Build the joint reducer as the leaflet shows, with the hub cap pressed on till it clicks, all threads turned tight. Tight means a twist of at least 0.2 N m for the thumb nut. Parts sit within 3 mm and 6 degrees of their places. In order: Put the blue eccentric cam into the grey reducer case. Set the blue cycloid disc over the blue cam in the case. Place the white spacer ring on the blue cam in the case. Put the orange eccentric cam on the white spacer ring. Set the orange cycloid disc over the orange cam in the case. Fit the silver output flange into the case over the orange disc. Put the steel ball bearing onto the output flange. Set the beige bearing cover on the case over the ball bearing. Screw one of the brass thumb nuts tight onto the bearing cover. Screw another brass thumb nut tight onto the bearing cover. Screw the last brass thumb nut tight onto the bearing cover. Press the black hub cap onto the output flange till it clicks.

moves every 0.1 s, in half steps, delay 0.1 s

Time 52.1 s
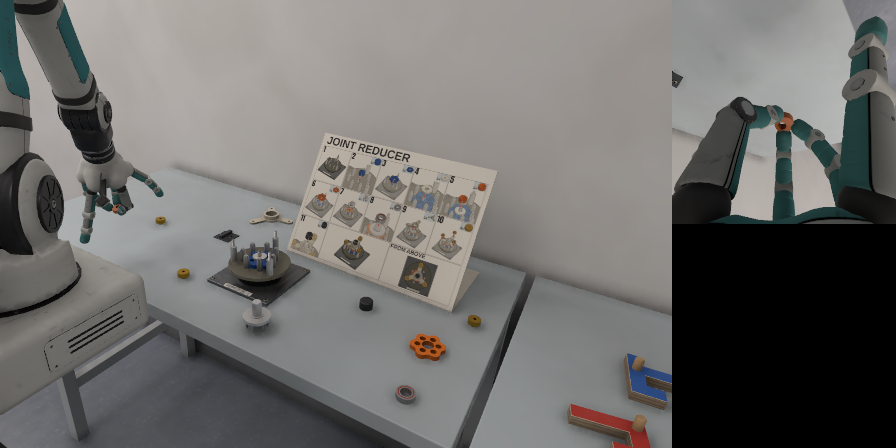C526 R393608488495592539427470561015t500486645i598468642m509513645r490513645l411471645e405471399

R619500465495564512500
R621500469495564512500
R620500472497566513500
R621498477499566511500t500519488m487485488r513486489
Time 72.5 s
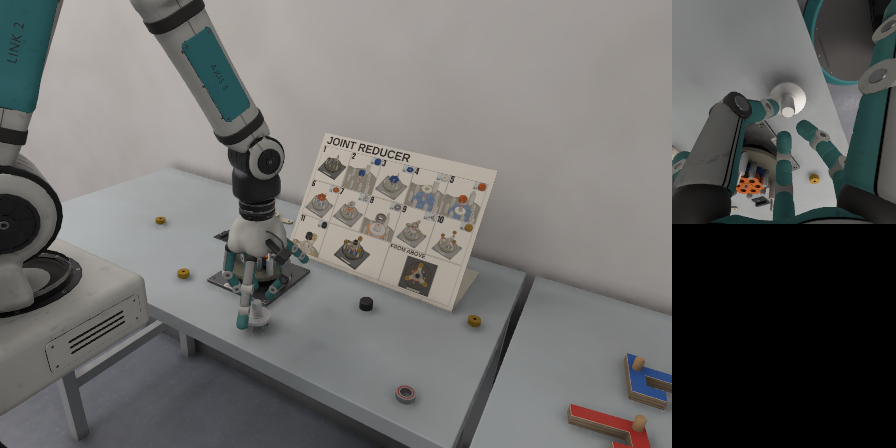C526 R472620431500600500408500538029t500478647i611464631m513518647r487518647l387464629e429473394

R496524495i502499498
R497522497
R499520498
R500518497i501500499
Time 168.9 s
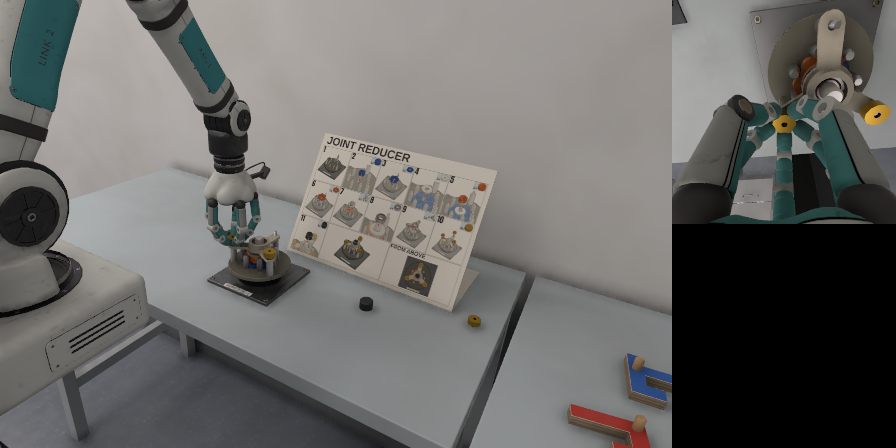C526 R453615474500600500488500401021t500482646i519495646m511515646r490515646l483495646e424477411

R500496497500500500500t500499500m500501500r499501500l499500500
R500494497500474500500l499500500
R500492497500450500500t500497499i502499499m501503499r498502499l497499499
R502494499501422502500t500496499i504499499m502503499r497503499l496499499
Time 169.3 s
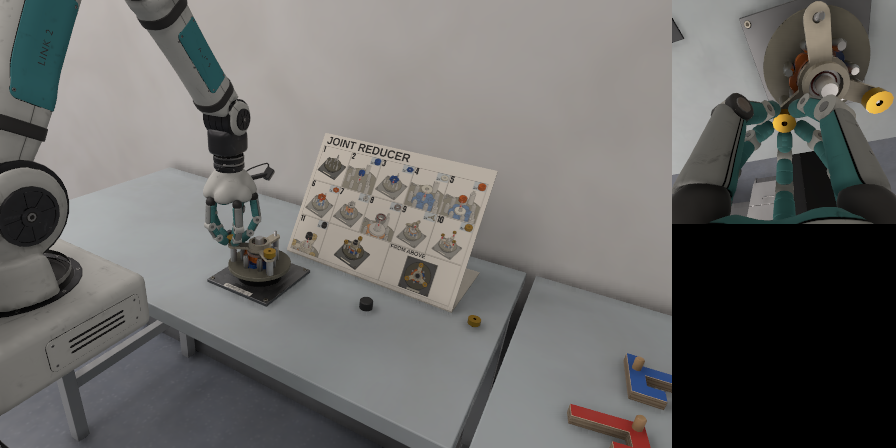C526 R453614474500600500494500400024t500480646i520494647m511517646r489516646l481495646e423477410

R502496499501404502500m502503500r498503500l497499500
R500498497500398500500t500498501i502499501r498503501l498499501
R500498497502396499500t500499501m502501501l498499501
R500498497500396500500r499501501
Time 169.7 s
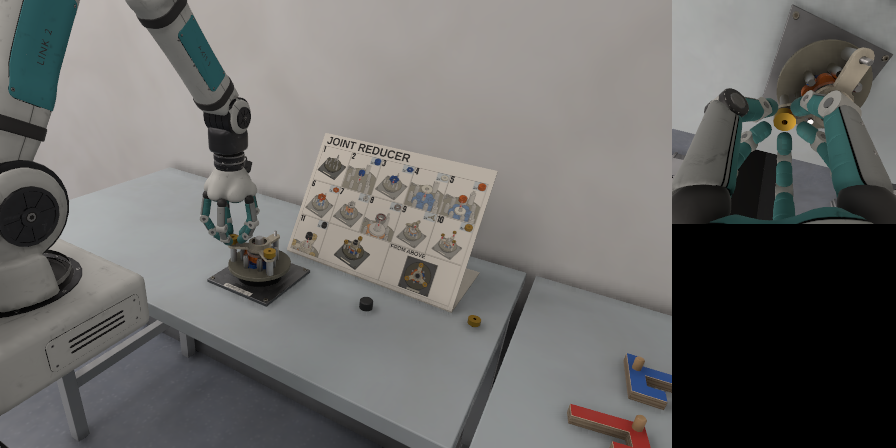C526 R453614474500600500561500421032t500476646i524493646m513520646r487519646l477493646e423477410

R500498497500396500500
R502500499501396502500r499500500
R502498499501396502500l500499500
R500498497500396500500
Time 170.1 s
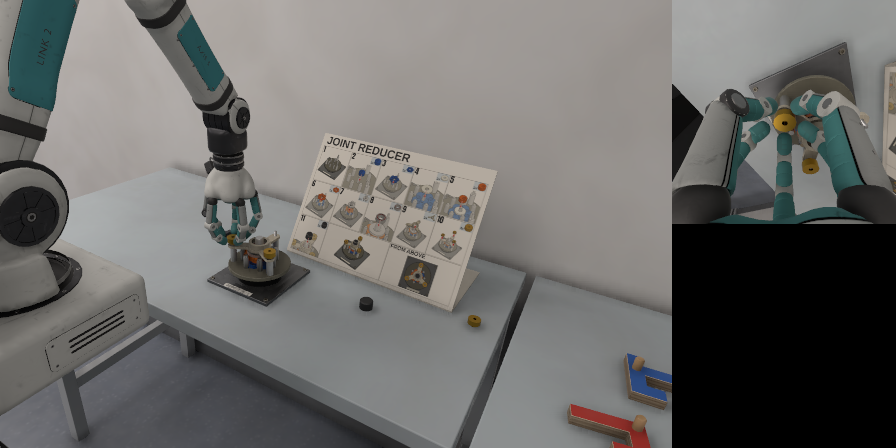C526 R453614474500600500599500488033t500475647i523493647m514520646r486520647l476493646e424477410

R500498497500396500500
R500498497500396500500
R500498497500396500500
R500498497500396500500
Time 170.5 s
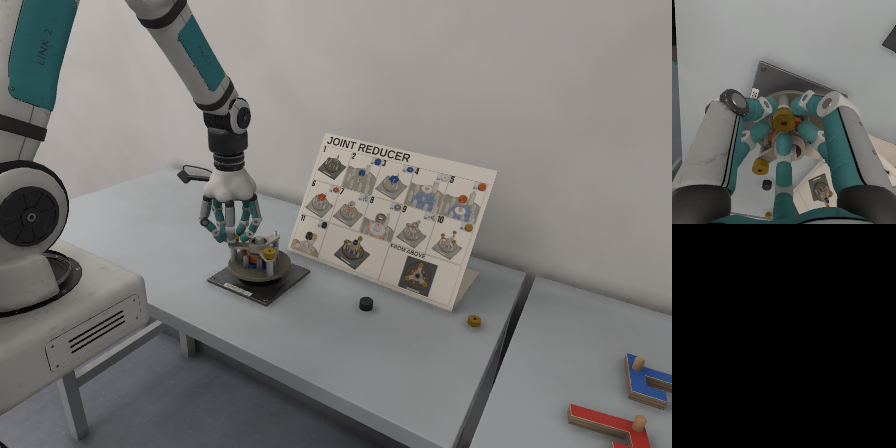C526 R453614474500600500578500562033t500475647i523493647m514520646r485520647l477492646e423477410

R500498497500396500500
R502498499500396500500
R502498499500396500500
R500498497500396500500
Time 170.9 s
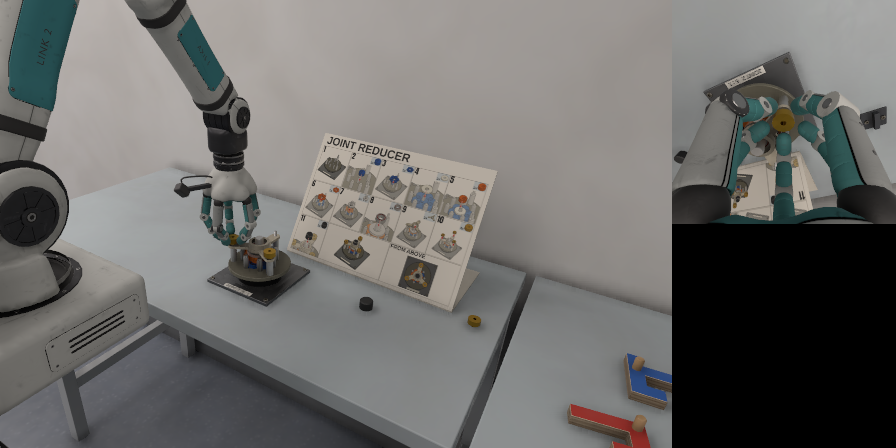C526 R453613474500600500511500599033t500475647i523493647m514520646r485520647l477492646e423477410

R500498497500396500500
R500498497500396500500
R500500497500396500500
R500500497500396500500
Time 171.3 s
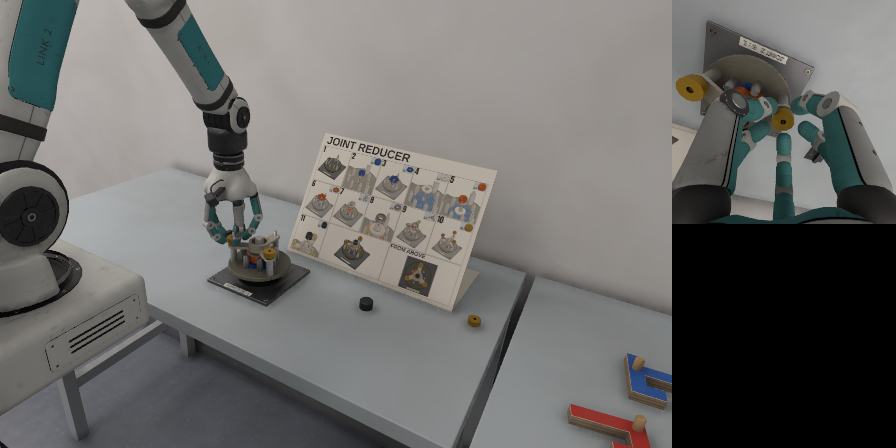C526 R453614474500600500429501571033t500475647i523493647m514520646r485520647l477492646e423477410

R500498497500396500500
R500498497500396500500
R500498497500396500500
R500498497501396502500
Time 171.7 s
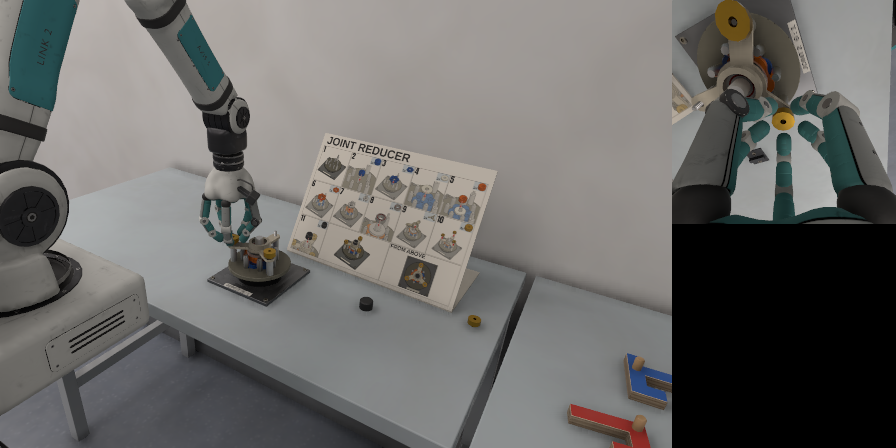C526 R453614474500600500400500499033t500475647i523493647m514520646r485520647l477492646e423477410

R502500496501396502500
R502504496500398500500t500501500i498500500r501499500l501500500
R500504497500414500500t500504500i495501500m498497500r503496500l504502500
R500502500500434500500t500505500i495501500m496494500l507503500
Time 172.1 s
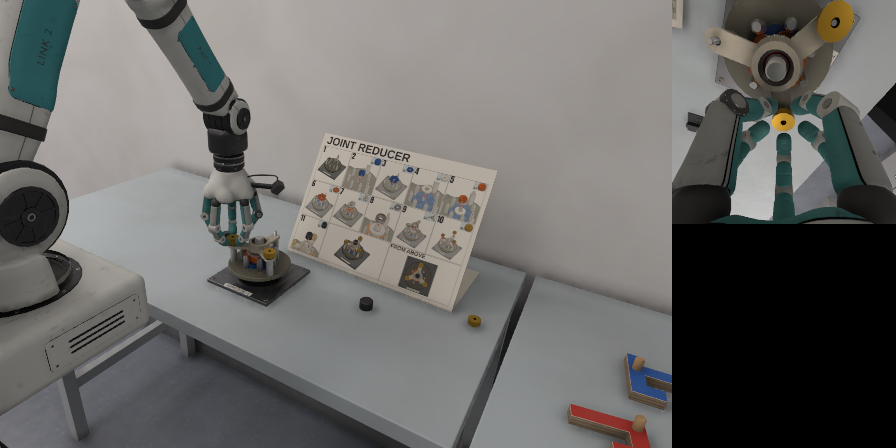C526 R453614474500600500422500437033t500476647i523493647m514520646r486520647l477492646e424477411

R500500497502462499500t500505500i494502500m497496500r503496500l504502500
R500498497502486499500t500505500i497501500m497496500r503496500l505501500
R500498497t500501500i499500499m497496500r503496500l504501500
Rt500504498i492502496m496495497r503495497l507502497
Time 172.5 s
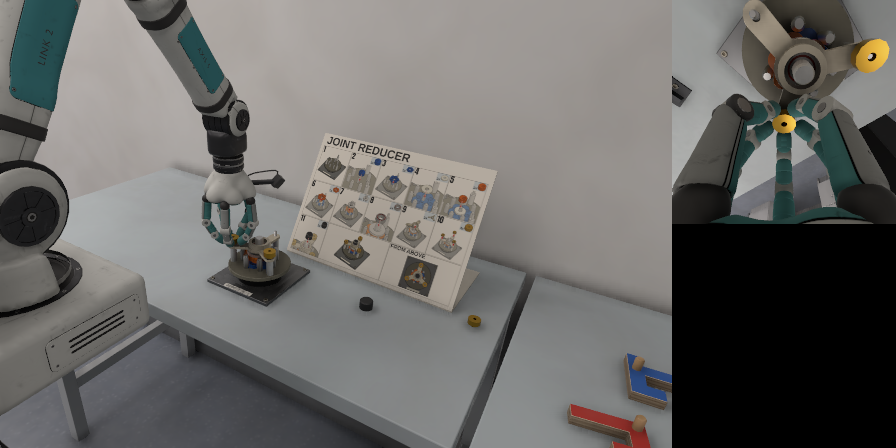C526 R453615474501600500439501420023t500481647i519494648m511516647r489515647l482494647e424477411

Rt500509495i485505492m493489493r507490493l513504493
Rt500510495i485505492m493489492l513505492
Rt500509495
R502500499
Rm494490494
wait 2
R500498497501522502500
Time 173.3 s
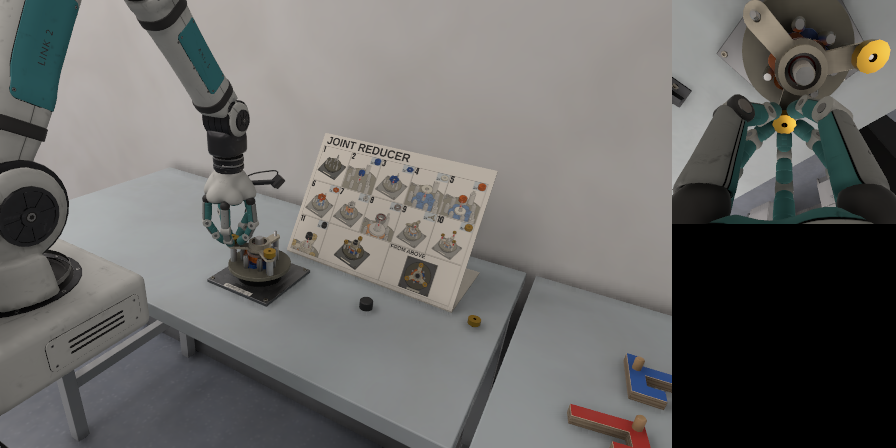C526 R453615474501600500439500421020t500482646i518494647m510515646r490514646l483495646e424477411

R500498497501550502500
R500500497500576500500
R500500497500594500500m493489493r506490494
R500498497500602500500t500510495i484505491m492488492r506488492l514504491
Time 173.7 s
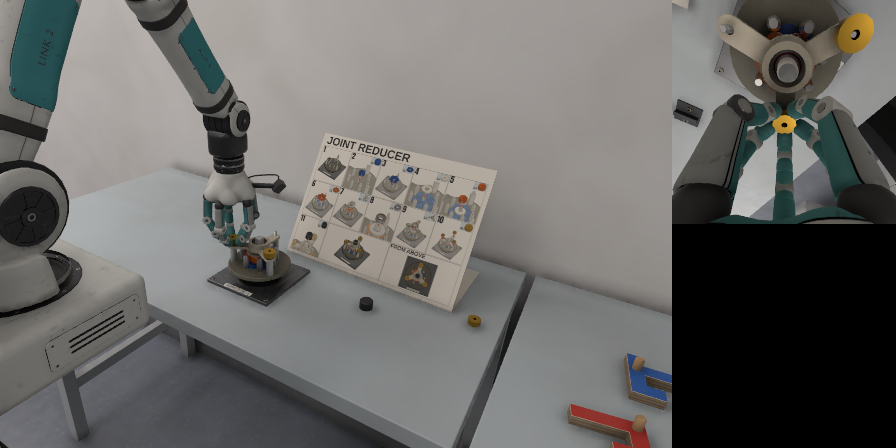C526 R453615474500600500411500454020t500482646i518494647m511514646r490515646l483495646e424477411

R500498497500604500500t500512493i482506489m490486490r508486490l517505489
R500500497500606500500
R500498497500606500500r508486491
R500498497500604500500t500511494
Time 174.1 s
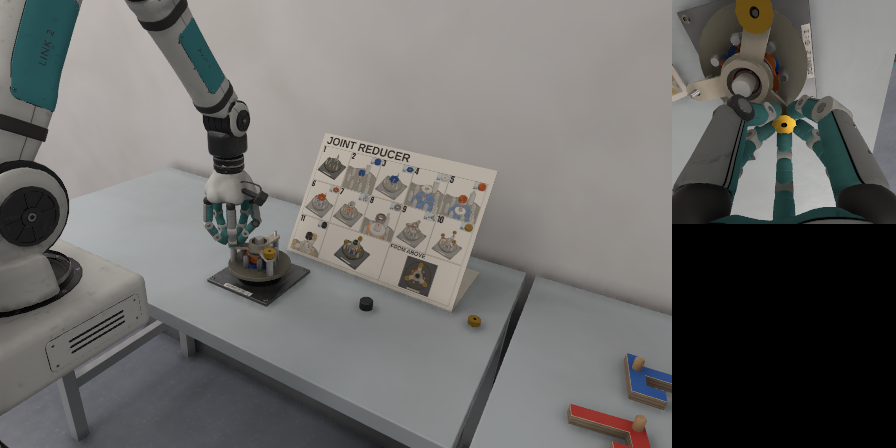C526 R453615474501600500408501540020t500482646i518494646m510514646r490514645l483495646e424477411

R500498497500604500500
R500498497501604502500
R500498497501604502500
R500498497500604500500
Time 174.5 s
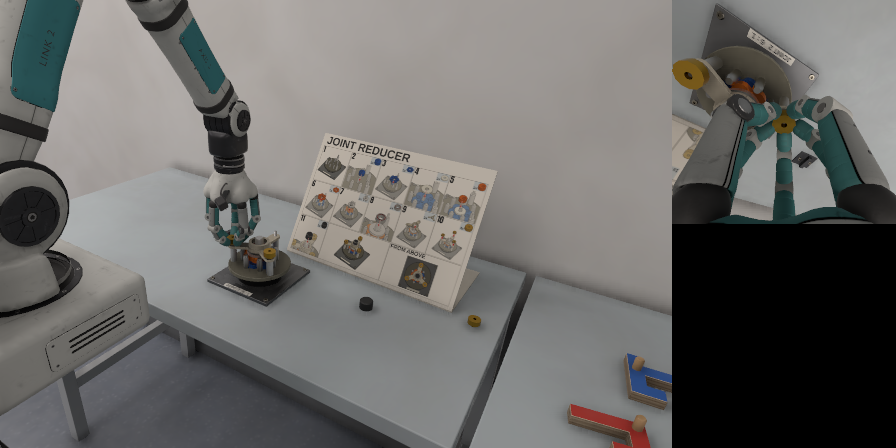C526 R453615474500600500464500593020t500482646i518494646m510514646r490514646l483494646e424477411

R499498498500606500500
R497498497500606500500
R500498497500604500500
R499498498500604500500
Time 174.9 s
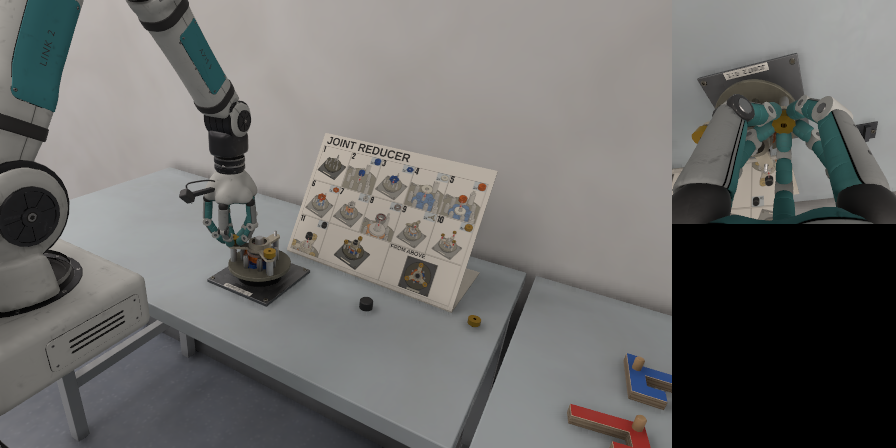C526 R453615474500600499542501591020t500482646i518494646m510514646r490514646l483494646e424477411

R499498498500604500500
R499498498500604500500
R499498498502604499500i483505491m492486491r508486492l517507490
R499498498502606499500
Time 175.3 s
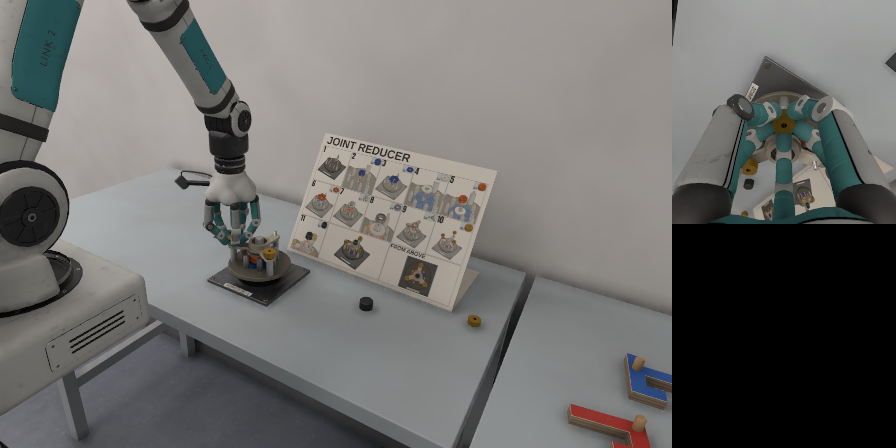C526 R453615474500600499590500543020t500482646i517494646m510514646r490514646l483494646e424477411

R499498498501606502500
R499500498501604502500
R499500498500604500500
R499498498500604500500
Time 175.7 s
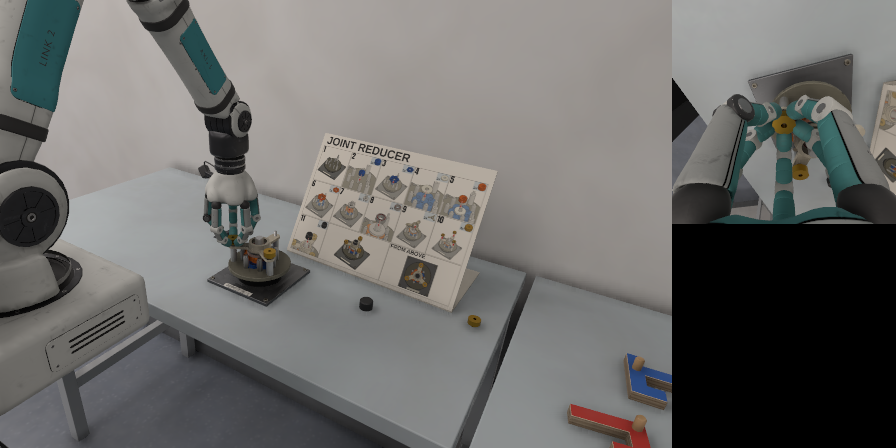C526 R453615474500600500590500457020t500482646i517494646m510515646r490514646l483495646e424477411

R499498498502604499500
R499500498502604499500
R499500498500604500500
R500498500500604500500t500510495i484504491m492487492r506487492l516505491
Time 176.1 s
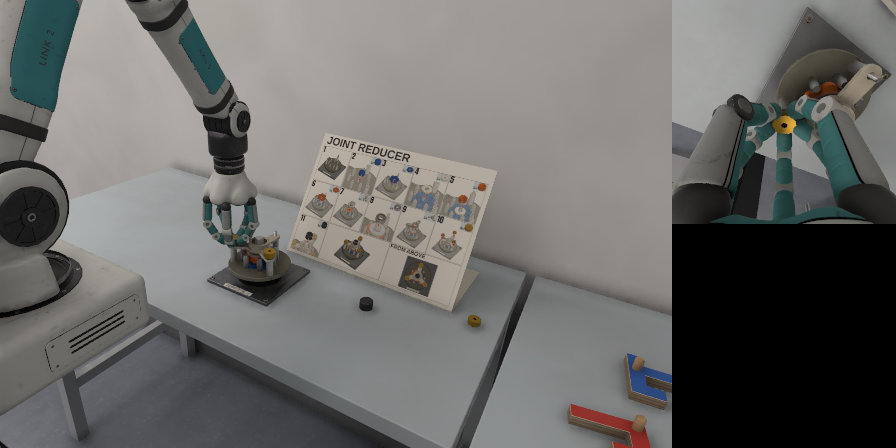C526 R453615474500600500533500406020t500482646i518494647m511514646r490514646l483495646e424477411

R500498500500590500500t500505498i492502497m496494497r503494497l507502497
R500498500500570500500t500499500i500501500m499500500r500500501l499500500
R500498497502540499500i501500500m500501500r500501500
R500498497m500500499r499500499
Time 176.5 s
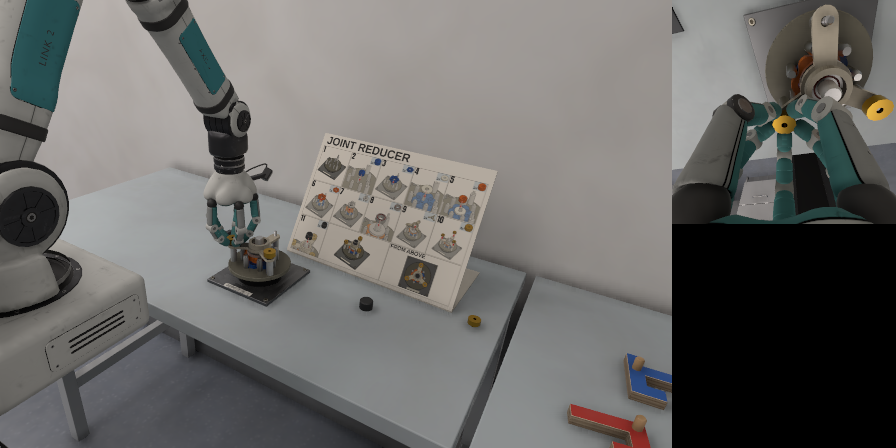C526 R453615474500600500483500402022t500481646i519494647m511516647r490516647l482495646e424477411

R500494497500484500500t500499499i501500499m500500499r499500499l500500499
R502492499500458500500t500498499i501500499m501501499r498501499l498499499
R502492499501432502500t500496500i503499500m502503500r497503500l496498500
R500494497501410502500t500497500i503499500m503503499
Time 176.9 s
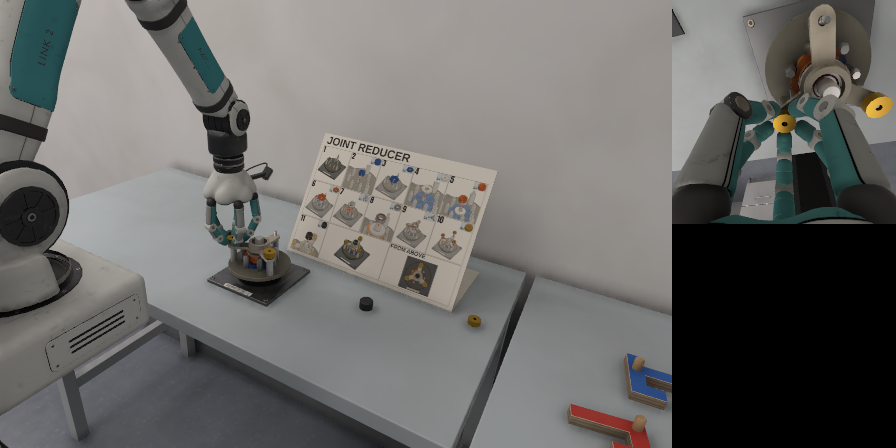C526 R453614474500600500502500400026t500479645i520494646m512517646r488517646l481495646e424477410

R500496497500400500500m502502500r499502500l498499500
R500498497500396500500t500499500i502499500r499502500l498499500
R500500497500396500500t500499501
R500500497500396500500m500501501
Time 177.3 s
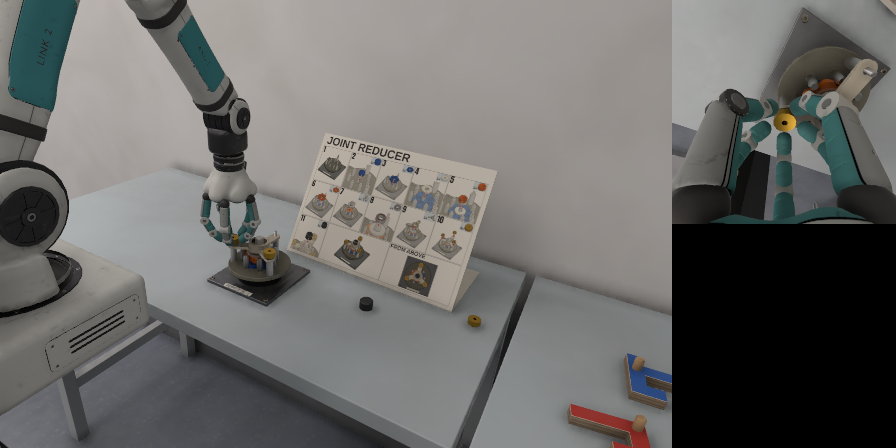C526 R453614474500600500577500436032t500476646i523492647m514519646r486519646l477493646e424477410

R500498497500396500500t500499501
R500498497500396500500
R500498497500396500500
R502498499500396500500
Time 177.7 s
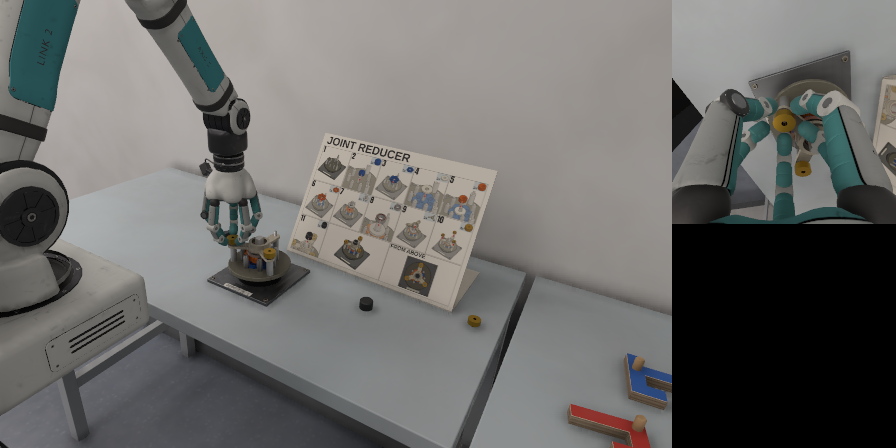C526 R453614474500600500600500500034t500475647i524492647m514520647r486520646l477493646e424477410

R502498499500396500500
R500498497500396500500
R500498497500396500500
R500498497500396500500
